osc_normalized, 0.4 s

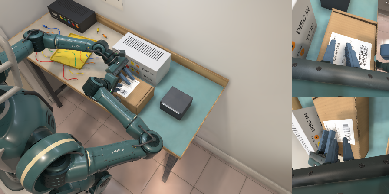R 451 -47 132, 63 8 -78, -77 -10 -63, 12. L 535 -36 93, 13 -74 -66, -98 -17 0, 24. Base. Camera 95 -535 1002, 39 35 -85, 68 -74 1

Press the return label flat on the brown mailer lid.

[0.127, -0.045, -0.147, 0.000, 0.000, 0.000, 0.78, -0.084, 0.093, 0.010, 0.008, -0.093, -0.002, 0.56, 0.000, 0.000, 0.000]
